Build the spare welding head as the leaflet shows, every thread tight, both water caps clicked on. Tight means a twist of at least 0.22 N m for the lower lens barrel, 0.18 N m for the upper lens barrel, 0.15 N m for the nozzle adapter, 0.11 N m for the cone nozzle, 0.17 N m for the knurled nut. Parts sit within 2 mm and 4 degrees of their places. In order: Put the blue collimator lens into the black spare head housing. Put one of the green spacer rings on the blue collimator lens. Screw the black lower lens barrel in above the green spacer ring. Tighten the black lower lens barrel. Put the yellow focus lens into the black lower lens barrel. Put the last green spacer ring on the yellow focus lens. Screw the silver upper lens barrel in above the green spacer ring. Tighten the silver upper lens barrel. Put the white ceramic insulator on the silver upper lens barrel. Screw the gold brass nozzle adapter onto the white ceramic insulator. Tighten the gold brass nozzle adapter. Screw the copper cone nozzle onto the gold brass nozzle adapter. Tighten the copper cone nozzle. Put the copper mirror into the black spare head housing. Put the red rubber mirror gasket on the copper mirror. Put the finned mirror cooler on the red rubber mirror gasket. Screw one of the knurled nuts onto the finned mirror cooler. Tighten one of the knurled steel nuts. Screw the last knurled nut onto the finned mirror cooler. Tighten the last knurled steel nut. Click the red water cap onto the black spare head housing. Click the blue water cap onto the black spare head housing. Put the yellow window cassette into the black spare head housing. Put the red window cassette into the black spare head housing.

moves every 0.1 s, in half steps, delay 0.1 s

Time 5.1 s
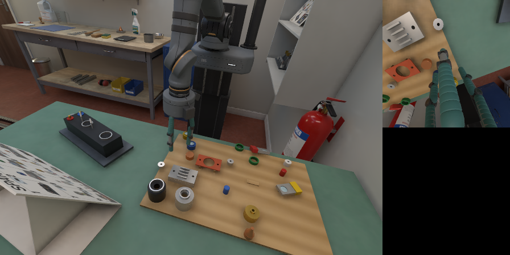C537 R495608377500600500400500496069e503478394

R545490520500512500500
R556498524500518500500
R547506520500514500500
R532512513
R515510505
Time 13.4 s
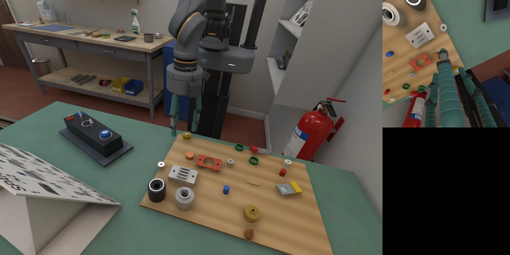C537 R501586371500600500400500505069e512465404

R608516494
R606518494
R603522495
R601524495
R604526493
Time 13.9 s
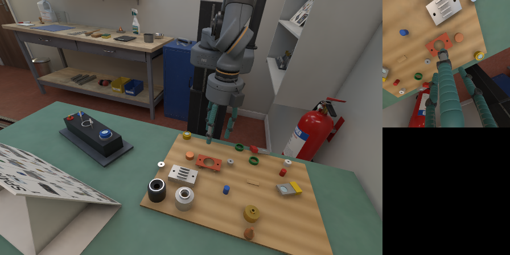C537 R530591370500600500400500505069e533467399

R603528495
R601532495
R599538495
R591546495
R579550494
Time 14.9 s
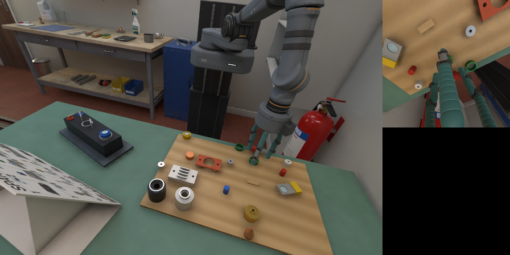C537 R570611368500600500400500505069e563483390

hold
R494514499500502500482
R492526498
R495528497
R498522500
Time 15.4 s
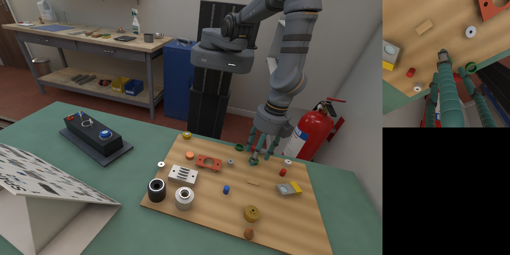C537 R569613368500600500400500506064e563485389

R500512500
hold
R500500500
R500500500500500500479
hold
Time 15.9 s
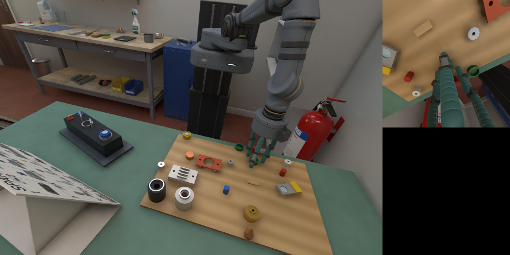C537 R569616368500600500400500506051e563487388

hold
hold
hold
hold
hold
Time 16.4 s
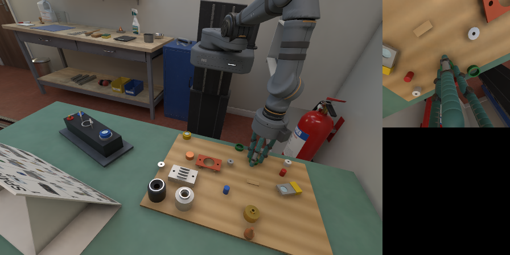C537 R569616368500600500400500506035e563487388

hold
R498480500
R494458501
R471444502
R444440504
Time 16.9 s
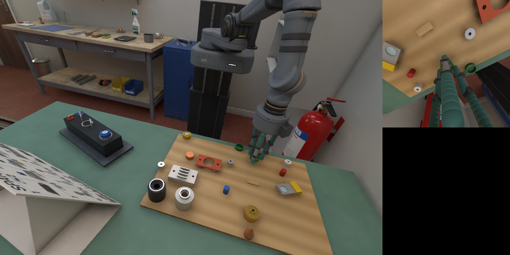C537 R568610368500600500400500506034e562484390

R419444505
R405452506
R397460505
R394466506
R392470506
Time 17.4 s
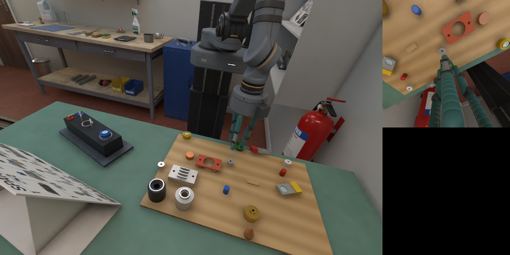C537 R544597369500600500400500506034e545471395

R392472506
R392474506
R392476506
R392478506
R390480505
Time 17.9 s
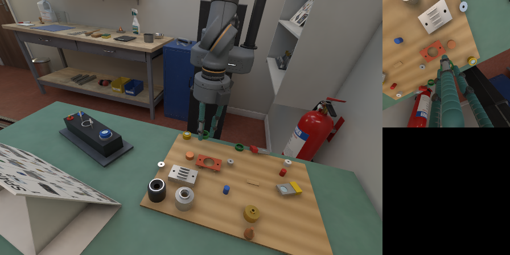C537 R515590370500600500400500506034e523466400

R390484507
R390486507
R392486506
R390486505
R390490505
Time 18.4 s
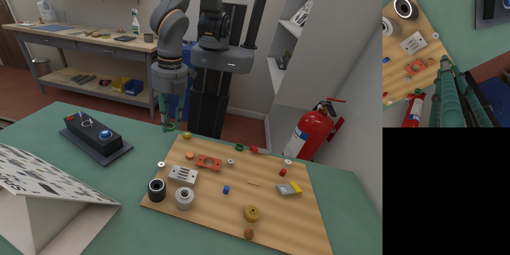C537 R486585372501600500400501506034e503466405

R390492505
R388494507
R388496507
R388500507
R390506505
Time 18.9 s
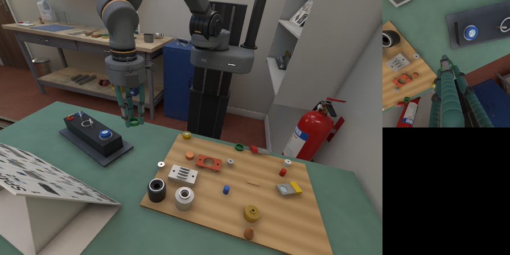C537 R456583373501600501400501506034e484471408

R397514505
R407520505
R434526502
R463528502
R486518499
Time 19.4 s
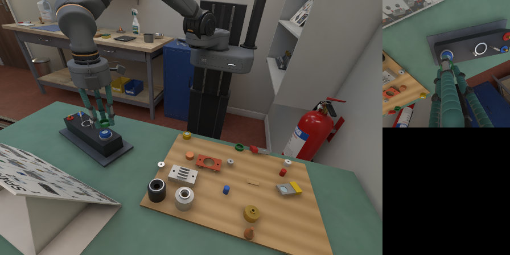C537 R432588374501600501400501506034e467482410

hold
hold
hold
R500514500500498500500
R500526500
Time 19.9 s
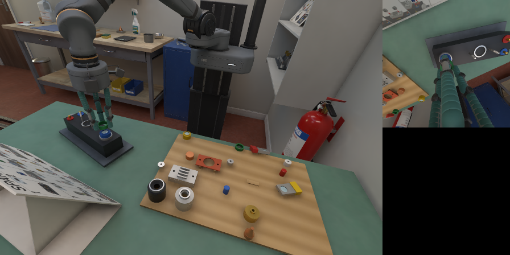C537 R431590374500600500400500506034e466484409

R500526500
R502520500
R502516500
R500512500
R500506500
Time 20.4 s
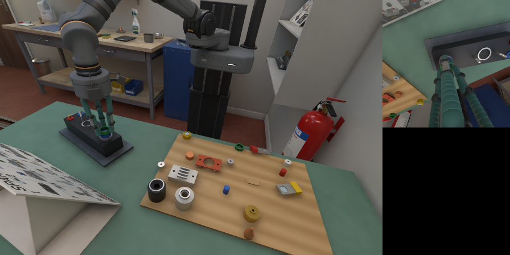C537 R432596374500600500400500505034e465487408

hold
R500502500
hold
R500502500500500500513
hold
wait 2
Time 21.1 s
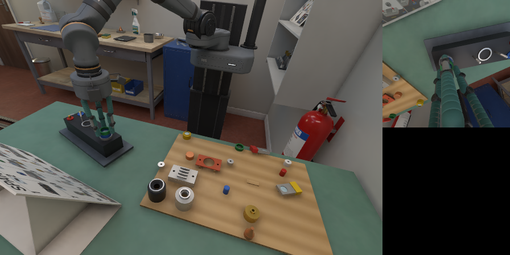C537 R432596374500600500400500505039e465487408

hold
hold
hold
hold
R500482500
R502464498500500500538
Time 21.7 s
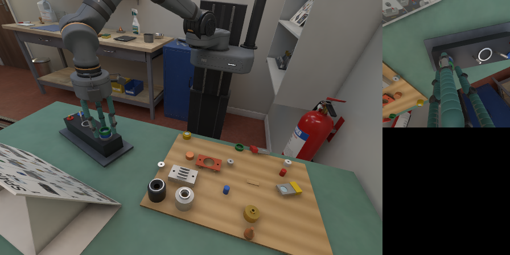C537 R432596374500600500400500505047e465487408

R512456490
R527458477500498500500
R548468455500496500500
R564480440500496500500
R574490432500496500500
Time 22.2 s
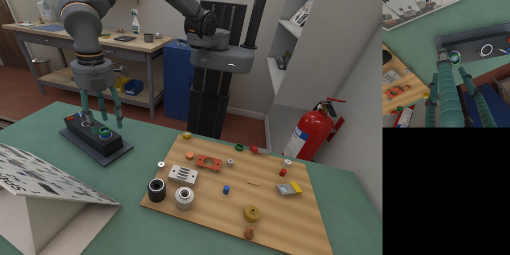C537 R439586368500600500400500503074e470482407

R576498430500496500500
R578506431500494500500
R576512432500494498500
R576516430500494498500
R574520432500496500500
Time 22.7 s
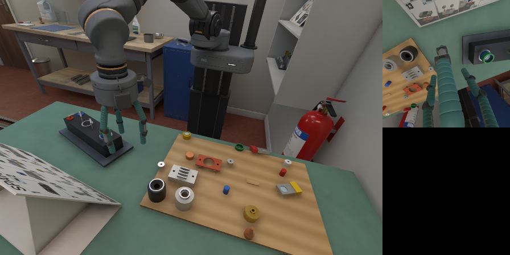C537 R460587349500600500400500499085e483485396

R575526434498496500500
R573532436498494500500
R566540438498494500500
R559544445
R539542463498498500500
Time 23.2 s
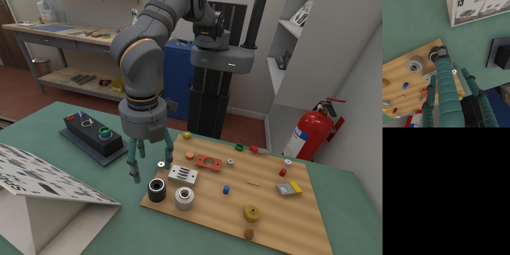C537 R479595332500600501400500494085e495497384

R519536479
R504520493
R500506498
hold
hold
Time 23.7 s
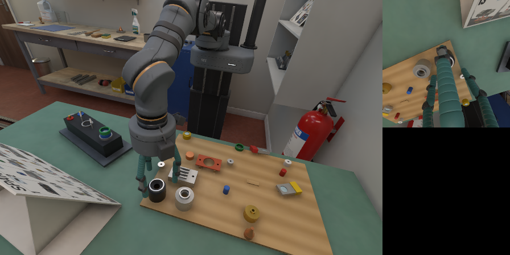C537 R484602328501600500400501494085e499506381

R498514500500498502482
R496530499
R498540500
R498540498
R500534498
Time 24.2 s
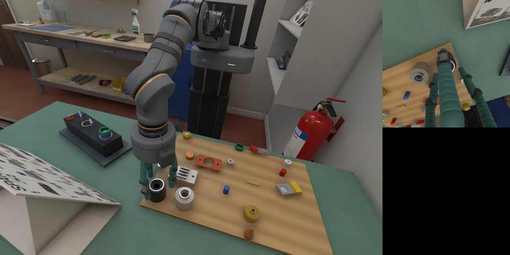C537 R483608328500600500400500493067e499509380

R500526500
R500512500
hold
hold
R500500500500500500478
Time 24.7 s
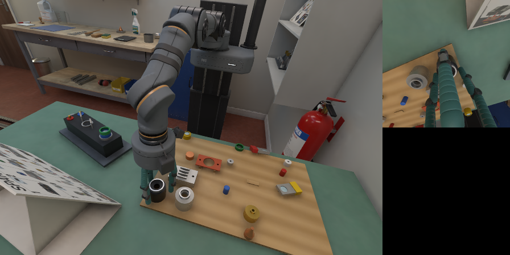C537 R483612328500600500400500493067e499514380

hold
hold
hold
hold
hold
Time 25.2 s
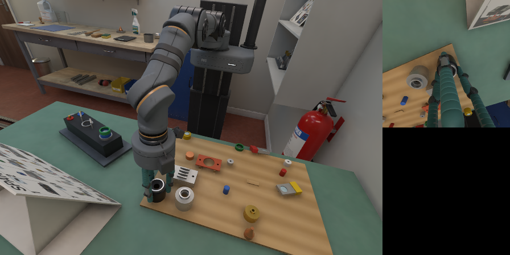C537 R483612328500600500400500493051e499514380

hold
hold
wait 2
R498480500
R495458505500498500500
R477440522500482500500
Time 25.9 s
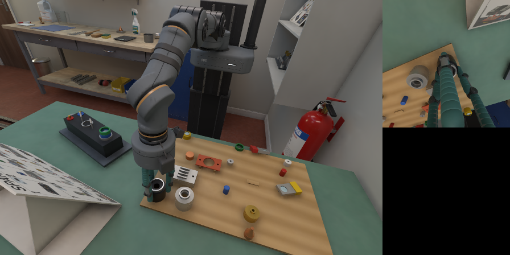C537 R483611328500600500400500493050e499512380

R457438540500462500500
R437442556502448500500
R429450567502442498500
R423456572502440498500
R421462575502440500500
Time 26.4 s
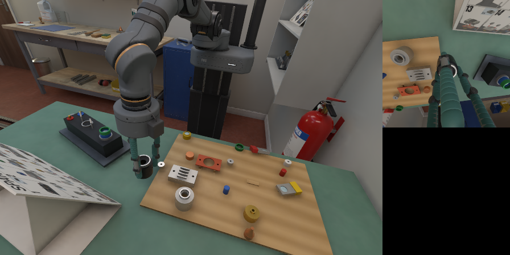C537 R471596339500600499409499458050e490494388

R419468575502440500500
R419472575502440500500
R417478574502438500500
R419484575502440500500
R421492573502442500500
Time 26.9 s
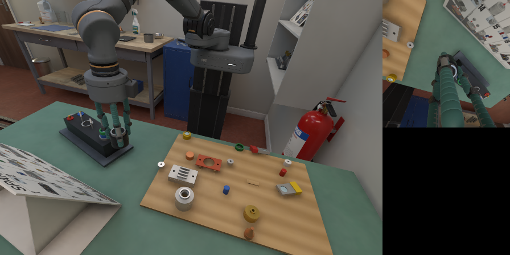C537 R448588359500600499447499415050e475483402

R427500566502446500500
R444512550502462500500
R467522530500482500500
R487516512500494502500
hold
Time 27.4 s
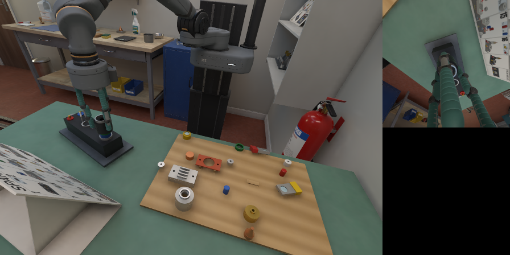C537 R432589374501600500484500401050e463483412

hold
hold
R500510500
R500520500
R500522500
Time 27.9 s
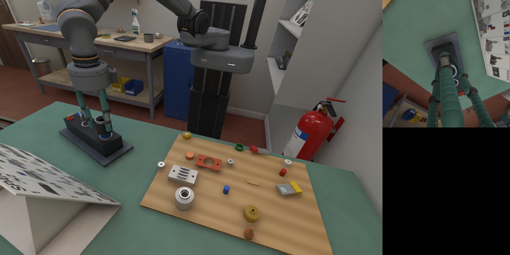C537 R432591374500600500484500401050e463484412

R500518500500502500500
R500510500500516500500
R500506500500530500500
R500504500500538500500
R500502500500538500500
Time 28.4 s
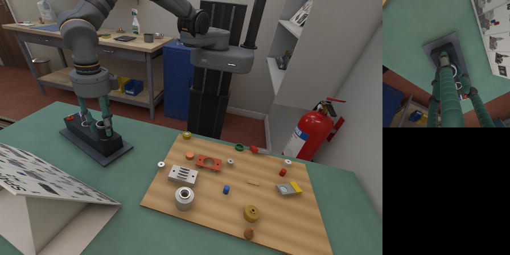C537 R432595374500600500473500404050e462486410

R500502500500538500500
R500502500500538500500
R502502500500540500500
R502502500500540500500
R500502500500538500500
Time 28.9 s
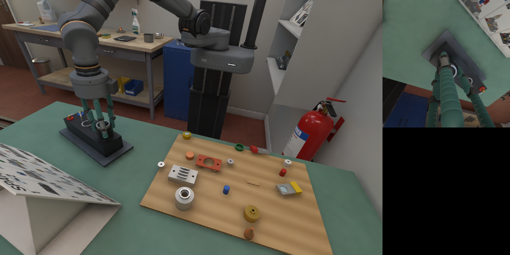C537 R432596374500600500440500420050e463486410

R500504500500534498500
R500504500500522498500
hold
hold
hold
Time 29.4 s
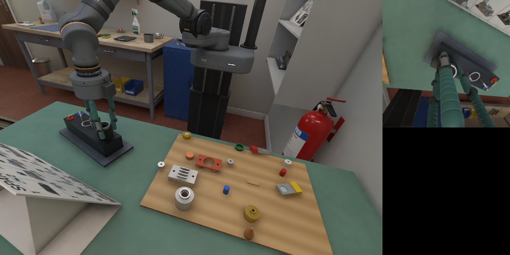C537 R431596374500600500422500437050e463487409

R500500500500506500500
R500500500500544500500
R500500500500586500500
R500500500500604500500
R500500500500606500500
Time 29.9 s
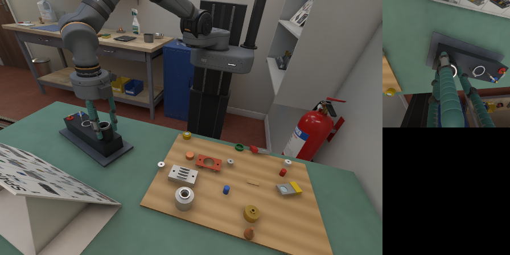C537 R431596374500600500406500465050e463487409

R500500500500608500500
R500500500500608500500
R500500500500608498500
R500500500500608498500e511510494
R500500500500608500500
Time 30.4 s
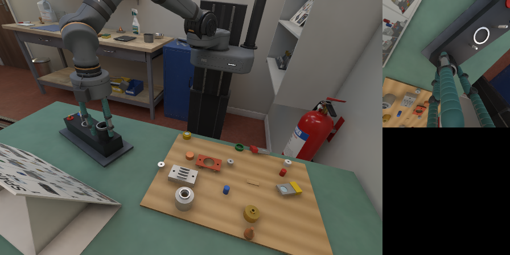C537 R431596374500600500421500561050e465488408

R500500500500606500500
R500500500500608500500
R500500500500608500500
R500500500500608500500
R500500500500606500500
